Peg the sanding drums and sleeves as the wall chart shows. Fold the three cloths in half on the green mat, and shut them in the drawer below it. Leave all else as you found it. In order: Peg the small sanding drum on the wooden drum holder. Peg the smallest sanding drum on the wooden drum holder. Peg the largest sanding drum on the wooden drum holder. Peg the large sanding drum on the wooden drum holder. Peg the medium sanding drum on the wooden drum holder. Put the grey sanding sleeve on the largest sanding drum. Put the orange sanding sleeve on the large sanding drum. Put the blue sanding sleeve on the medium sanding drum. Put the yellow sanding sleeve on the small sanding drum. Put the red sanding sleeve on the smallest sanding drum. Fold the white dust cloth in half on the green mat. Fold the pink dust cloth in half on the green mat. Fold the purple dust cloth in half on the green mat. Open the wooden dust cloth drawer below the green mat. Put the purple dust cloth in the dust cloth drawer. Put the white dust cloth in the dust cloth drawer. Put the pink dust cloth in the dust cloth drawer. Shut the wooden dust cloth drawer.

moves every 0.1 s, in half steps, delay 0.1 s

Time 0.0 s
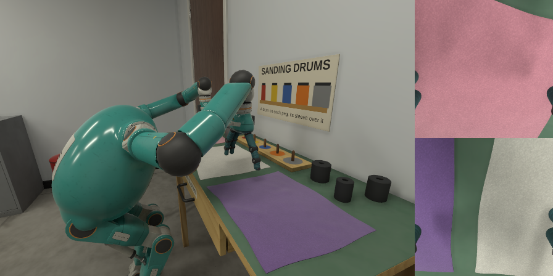C516 R529561396501600500453500588126t500425646i512574647m488574647e487537343 L498564501499600501546501411126t500575645i512426647m488426647e462527562

hold
R500496500 L500496500
R500488500e500490500 L500486500e499492498
R500476500e498476501 L500474500e501482498
R498464501e498466499 L500464500e497472497
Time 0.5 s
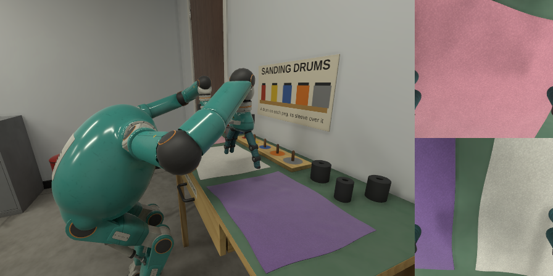C516 R529559396501600500453500588126t500425646i512574647m488574647e487536343 L498562501499600501546501411126t500575645i512426647m488426647e462526562

R498454501e500460500 L499456498e497464495
R500446500e501456502 L498446499e496456493
R500452500501500498500e499456502 L498450501501500498500e495458495
R500462500e498464501 L501460502e495462497
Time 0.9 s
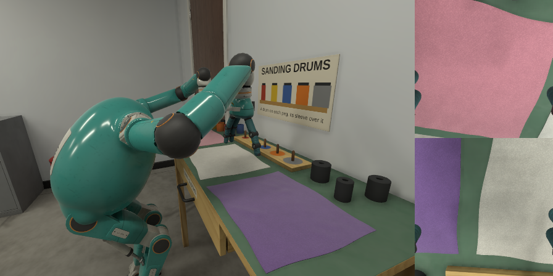C516 R528549396501600500453500588126t500425646i512574647m488574647e487527343 L498551501500600501546501411126t500575645i512426647m488426647e461518561

R500462500500500500500e500464500 L500462500e495462495
R500458500e501458502 L500460500e495460495
R500456500e498456501 L500456500e495458495
R500460500e498458499 L500458500e493456496
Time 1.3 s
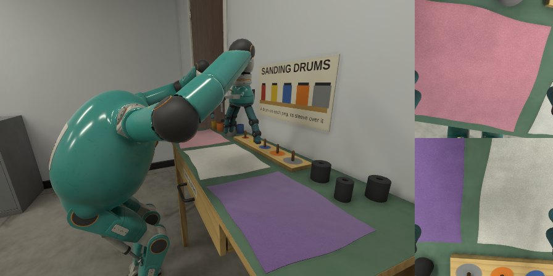C516 R528540396502600501453500589126t500425646i512574647m488574647e487519344 L498542501500600501546501411126t500575645i512426647m488426647e460509560

R500456500e496454499 L499456498e490452494
R500460500e493456498 L500462500e493458496
R498462501e493458498 L500462500e492460494
R500464500501500498500e493458498 L500462500e490460494
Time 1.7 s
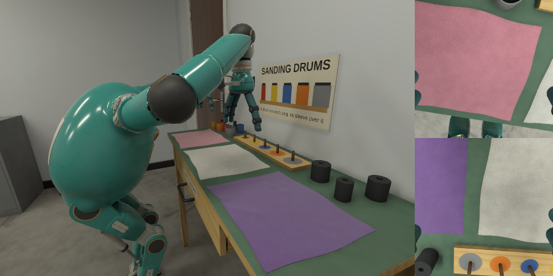C516 R528531396502600501454500589126t500425646i512574647m488574647e486509344 L498533501500600501546501411126t500575645i512426647m488426647e458500559

R500464500e491454496 L500462500e488458495
R500460500e491446496 L500460500e486454493
R500458500e489438499 L498458501e483450492
R500458500e485430498 L500460500e481450491
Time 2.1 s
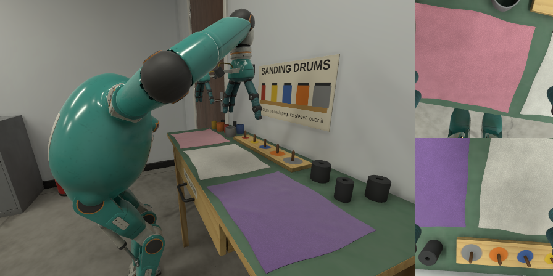C516 R528522396503600501454500589126t500425646i512574647m488574647e484499343 L498524501500600501546501411126t500575645i512426647m488426647e455490558

R500468500501500502500e481424497 L500468500e480454489
R501480502499500502500e479426499 L502482499e481462491
R502494501e488454501 L502496501499500502500e488482495
R502504501499500502500 L503506503
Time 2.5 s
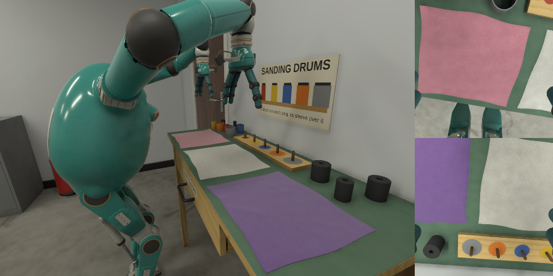C516 R528516396501600500454500589126t500425646i512574647m488574647e480482343 L498518501500600501546501411126t500575645i512426647m488426647e451480555

hold
hold
L498494499
hold
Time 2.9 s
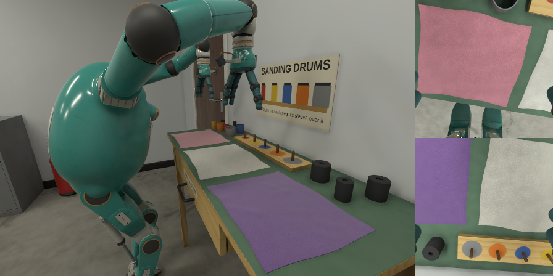C516 R529517396500600500454500589126t500425646i512574647m488574647e480480343 L499519501499600501546501411126t500575645i512426647m488426647e451480555

hold
B501497499
B502492498
B503487497
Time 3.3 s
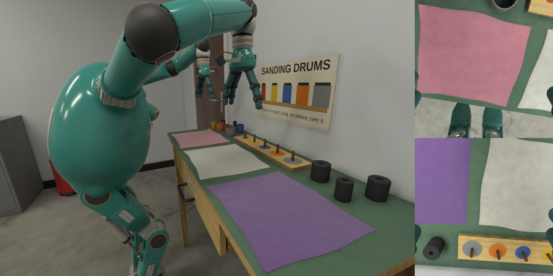C516 R529516396500600500454500589126t500425646i512574647m488574647e480480343 L499519501499600500546501411126t500575645i512426647m488426647e451480555

R503500495 B504483496
B504480494
B505477493
B506473493
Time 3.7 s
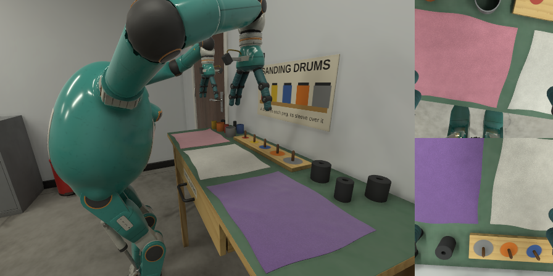C516 R533516387500600500455500589126t500425646i512574647m488574647e483480336 L505519493499600501544501410126t500575645i512426647m488426647e457480549

B507470492
B507468491
B508466491
B508464491
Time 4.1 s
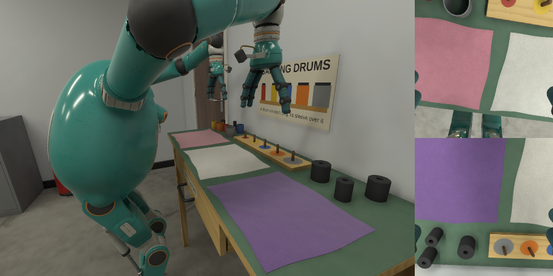C516 R540516373500600500457500590126t500425646i512574647m488574647e489480324 L514519479499600501542501409126t500575645i512426647m488426647e468480537

B508463490
B508462490
B509462490
B509463490
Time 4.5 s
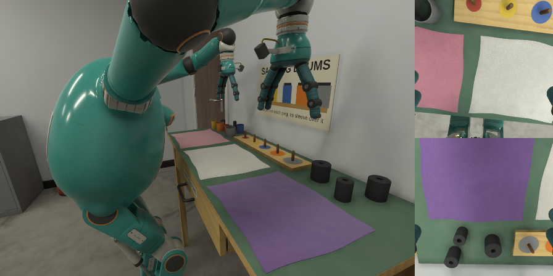C516 R548516356500600500460500592126t500425646i512574647m488574647e495480309 L526519463499600501539501408126t500575645i512426647m488426647e481480523

B508464490
B508465490
B508466491
B507468491
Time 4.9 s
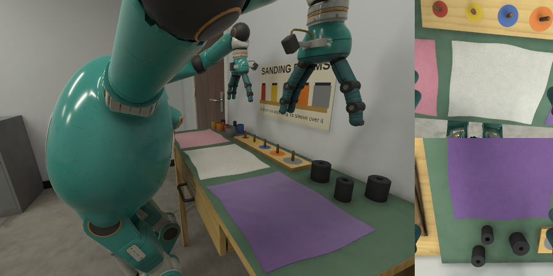C516 R556516339500600500463500593126t500425646i512574647m488574647e501480293 L536519447499600501537501407126t500575645i512426647m488426647e493480508

B506471492
B506475493
B505478494
B504481495
